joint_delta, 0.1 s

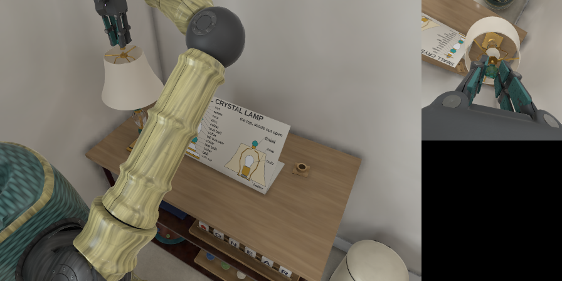R joints 127 7 86 84 126 95 -113, 629 204 506, 1 0 -100, -17 99 0, 23. Torso joints 560. Base. Camera 30 -544 943, 58 40 -71, 54 -84 -3

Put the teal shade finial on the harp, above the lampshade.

R495503499511501493505492 B500500500
